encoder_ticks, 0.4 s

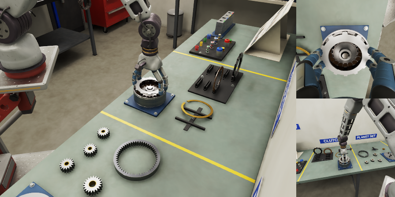R joints 14 40 110 2 31 -155, 708 -125 963, -1 2 -100, -76 65 2, 108, tips 19 -63 147, 18 61 147, -18 62 147, -18 -63 147. Torso joints 538. Base. Camera 586 -927 1524, 11 78 -62, 99 -15 -1
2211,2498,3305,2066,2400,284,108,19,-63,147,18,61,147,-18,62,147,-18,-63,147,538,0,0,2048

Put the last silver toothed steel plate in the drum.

2211,2498,3305,2066,2400,284,111,19,-64,147,18,63,147,-18,63,147,-18,-64,147,538,0,0,2048
